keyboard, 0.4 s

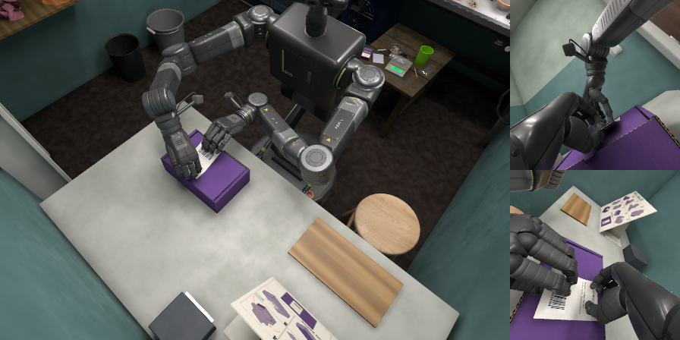R -172 853 510, 0 100 -1, 52 -1 -86, 24, tips 16 29 124, 21 68 125, 4 68 125, -12 69 122, -27 72 109. L -127 841 572, -55 53 -64, 35 85 41, 18, tips 15 -29 124, 20 -61 125, 5 -62 125, -12 -61 121, -28 -61 109. Base. Camera 1804, 2 86 51, 100 -2 0

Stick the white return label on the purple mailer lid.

R> z12 thumb -1 -4 0 index -1 1 0 middle -1 1 1 L> z4 index 1 -1 0 ring 0 -1 0 little 0 -2 0
